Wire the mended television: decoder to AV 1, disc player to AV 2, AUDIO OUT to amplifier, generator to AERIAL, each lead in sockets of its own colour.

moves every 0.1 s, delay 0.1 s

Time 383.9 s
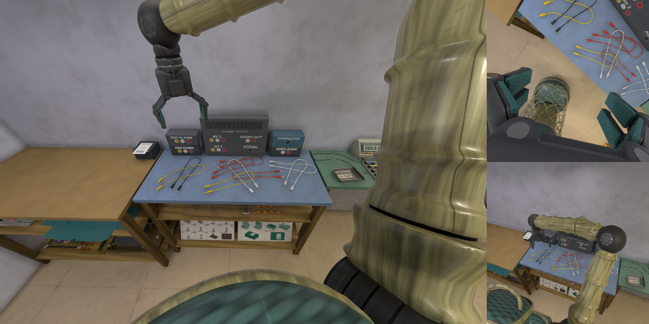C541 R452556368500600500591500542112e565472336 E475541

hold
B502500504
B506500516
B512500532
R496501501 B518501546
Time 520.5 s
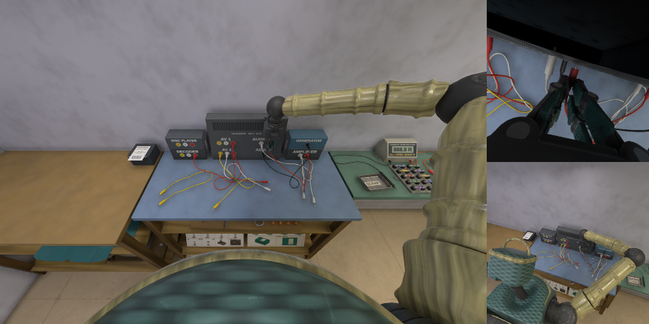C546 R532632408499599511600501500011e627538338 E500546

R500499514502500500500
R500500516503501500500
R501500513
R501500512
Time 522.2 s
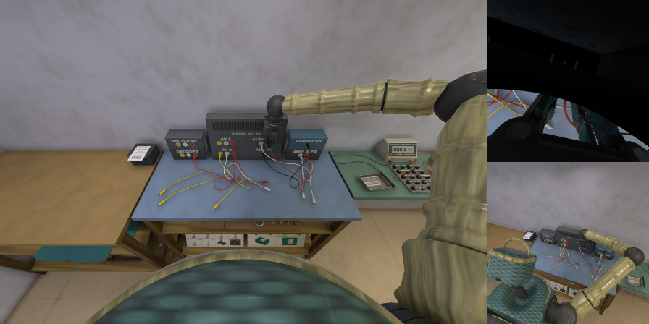C546 R532631411499599511600501500026e626537338 E500546

R507482485500486499500e516496487
R513489479500474500500e524501482
R519496476499465500500e530507478
R522501476499461500500e531511477
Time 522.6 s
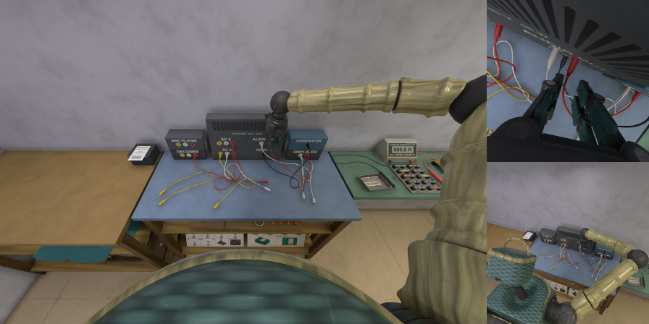C546 R536625403497599511596500527026e636537331 E500546

R522504475499459500500e529511477
R521503475499459500500e528512477
R521503475500460500500e526513477
R521505475500460500500e523512478
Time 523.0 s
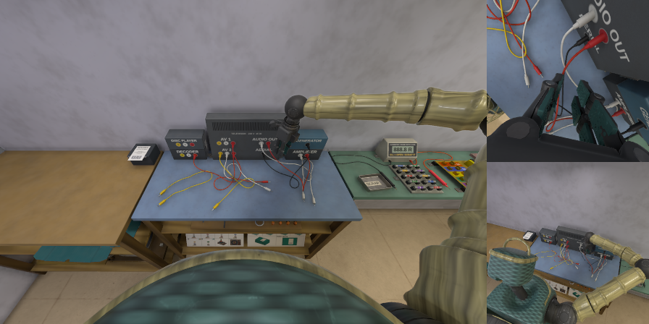C546 R545626393491599507564500577026e648542321 E500546

R521508474499459500500e521512479
R521511475499459499500e520514480
R521513475500459499500e519515480
R521513475500460500500e517512480
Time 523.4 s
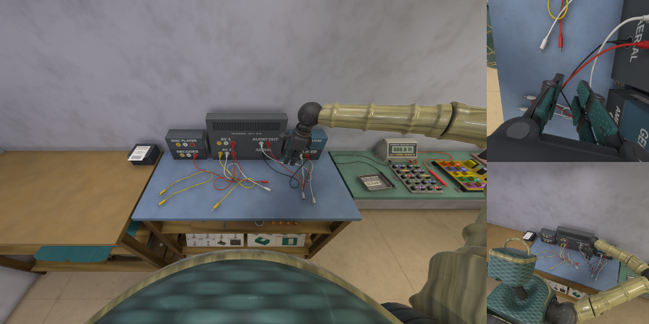C546 R554629383489599502516500599026e655547314 E500546

R521513475499460500500e517512480
R521513475499459499500e516513481
R522514475500459499500
R521514475500459500500
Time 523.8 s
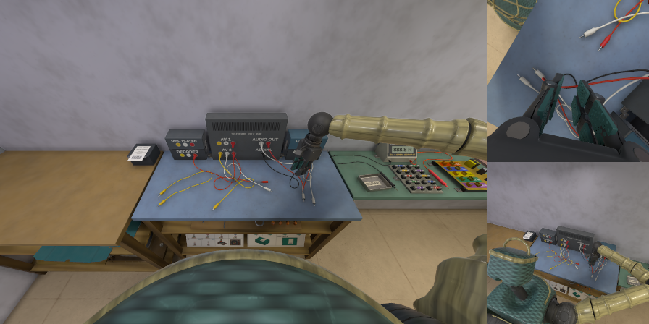C546 R564636371491599495451500587026e664554303 E500546

R521516475500460500500
R521519475500461499500e513513480
R520521476500462499500e512514481
R518522478500465500500e510512483
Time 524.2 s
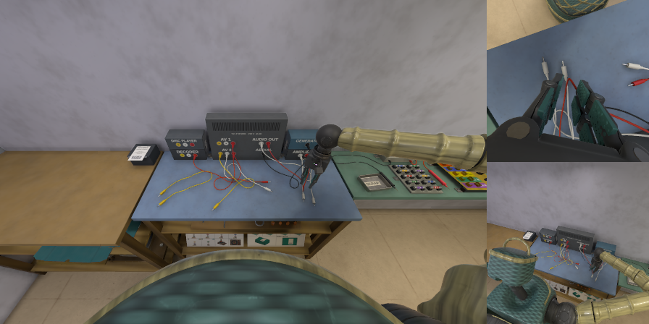C546 R573643362495600492414500551026e668557296 E500546

R514518484500473500500e507508487
R509513490500482500500e504506492
R503506495
R501501499500498499500
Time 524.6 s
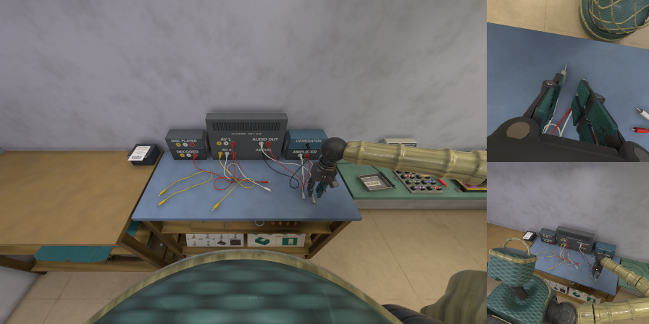C546 R579651355499600491401500512026e672561290 E500546

hold
R499499500500500500500
R497499500
R488500500500502500500
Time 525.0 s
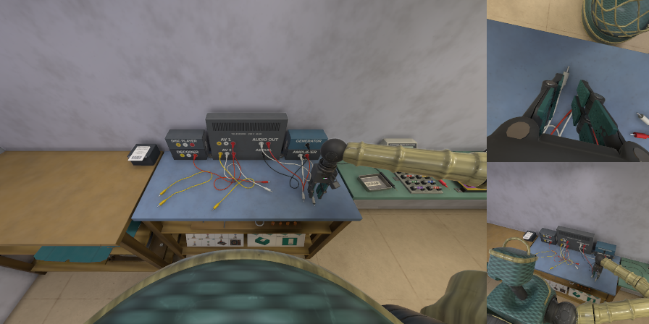C546 R579651354499600491401500510026e672561290 E500546

R477500501500504500500
R473500502500504500500
R475499502500504500500
R485499501500503500500
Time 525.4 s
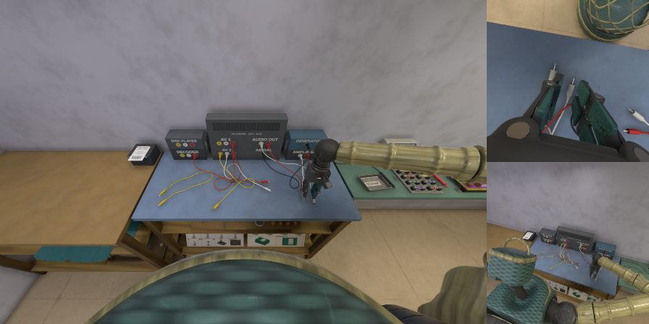C546 R572651355499600491401500515026e668560297 E500546

hold
hold
R500500499
R500501500
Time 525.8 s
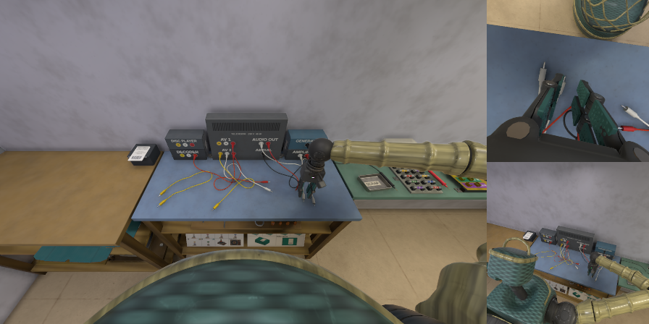C546 R568651355499600491401500517026e666559300 E500546

R504508500499502500500e504507496
R509516499499504500500
R509520499500504500500
R506519500500503500500
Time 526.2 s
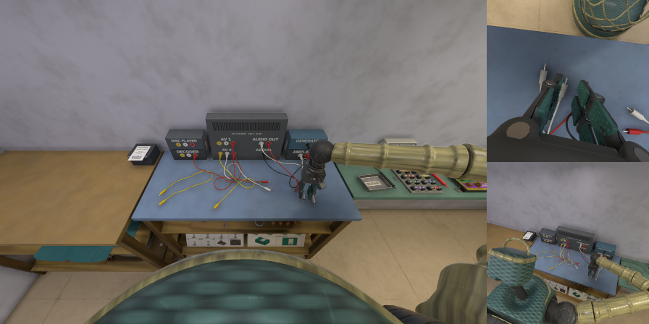C546 R570655355498599490402500520026e667561299 E500546

R502516500
R501512502
R501507505
R501502508
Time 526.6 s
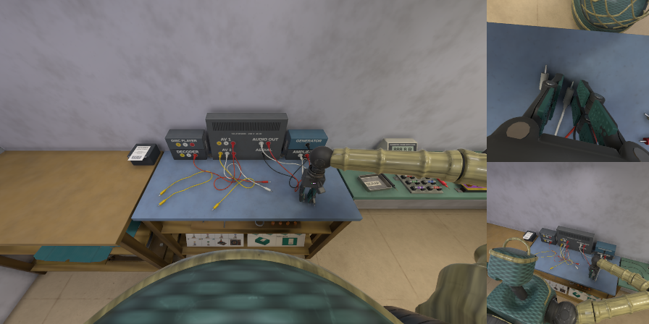C546 R572662355498599490403500523026e667563300 E500546

R502501512
R503501514
R503501514501500500500e498501504
R503501512e497503504
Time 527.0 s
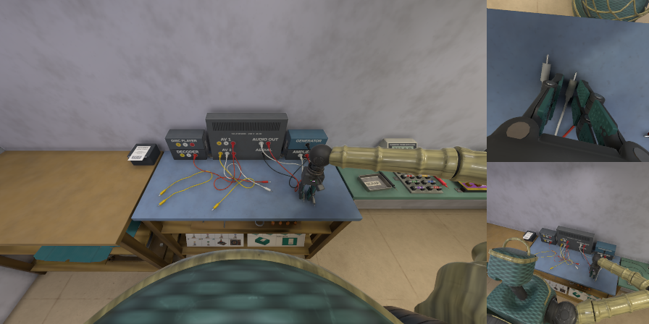C546 R573662361498599490403500522026e666563302 E500546

R502501507e499501502
Re499501501
R500501501
hold
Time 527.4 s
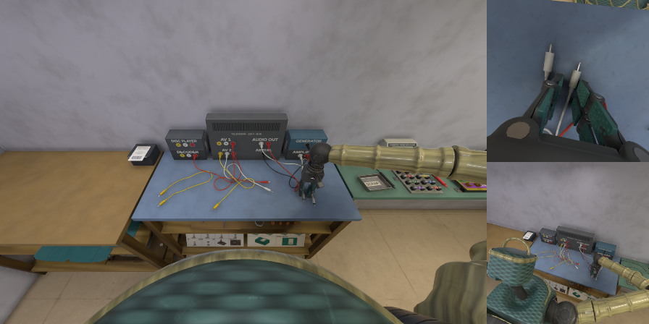C546 R573662363498600491403500522026e666563302 E500546

R499501501500500500490
R499501500500500500474
hold
hold
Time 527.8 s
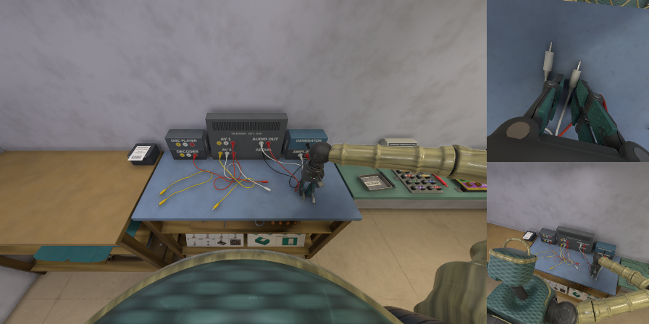C546 R573662363498600491403500522015e666562302 E500546

R500498500
R500489500
R501478497
R506469485
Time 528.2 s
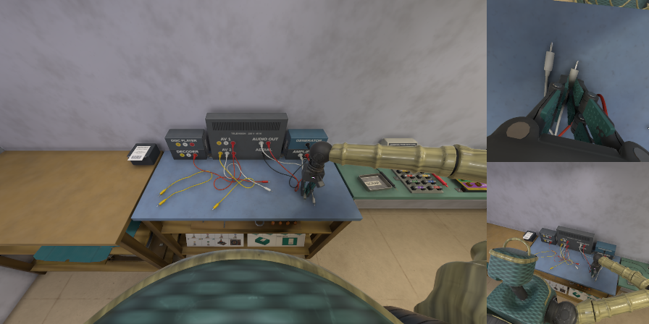C546 R573660363498600491403500522011e666562301 E500546

R515464474500502500500e519497463
R527458475499509500500e523500452
R535453484499516500500e521499449
R537449498499521499500e516500457
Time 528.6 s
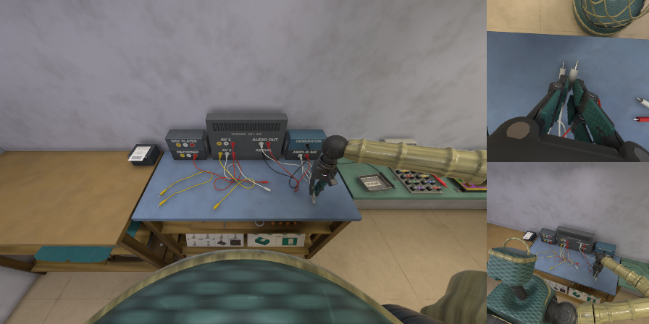C546 R580646355497600492404500528011e673561287 E500546

R536446508499524499500
R533445514499526499500
R530445517499526499500
R526443519500527499500
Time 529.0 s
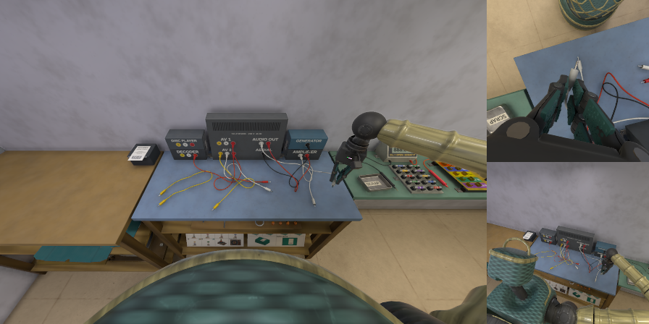C546 R597620357494600493422500562011e679559270 E500546

R521442521500529499500
R515442522500530499500
R511441523500530500500e494483511
R508442524500530500500e493483514
